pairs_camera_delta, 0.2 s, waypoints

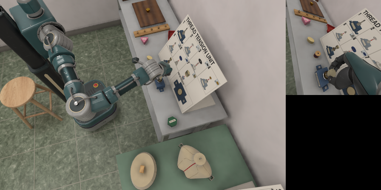R 91 -102 942, 4 45 89, 57 -75 35, 15, tips 14 31 124, 24 61 126, 6 62 125, -10 41 57, -22 41 52. Base. Camera 1690, -5 -45 -89

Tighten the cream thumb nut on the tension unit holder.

position x=+0 y=-2 z=-1 rotation rx=+1.0 ry=+11.2 rz=+20.9 grip=-15 thumb thumb_x=+5 thumb_y=+28 thumb_z=-11 index index_x=-3 index_y=-15 index_z=-6 middle middle_x=+0 middle_y=-12 middle_z=-6 ring ring_x=-1 ring_y=+1 ring_z=-1 little little_x=+0 little_y=+1 little_z=-1 | base forward=+0 left=+0 turn_left=+0.0
